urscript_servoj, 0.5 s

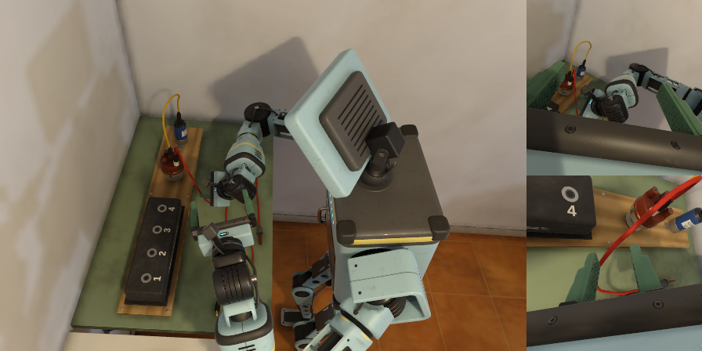R joints 87 30 -88 117 31 -115 60, 486 -180 206, 61 -45 -65, 6 -79 60, 37. L joints 71 45 -24 121 -71 53 0, 406 100 534, 21 -97 -7, -96 -22 20, 110. Torso joints 501. Base. Camera 359 615 1266, -5 -63 -77, -100 -2 9
servoj([1.5118, 0.5207, -1.5399, 2.0410, 0.5450, -2.0097, 1.0418]) # right
rq_move(168) # right
servoj([1.2467, 0.7780, -0.4230, 2.1099, -1.2469, 0.9214, 0.0000]) # left
rq_move(0) # left
set_torso([0.501])
set_base([0.000, 0.000, 0.0000])

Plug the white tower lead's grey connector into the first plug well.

servoj([1.9297, 0.3893, -1.9900, 2.0696, 1.0300, -1.9968, 0.9729]) # right
servoj([1.2414, 0.7772, -0.4252, 2.1086, -1.2478, 0.9204, -0.0032]) # left
set_torso([0.502])
set_base([0.000, 0.000, -0.0001])
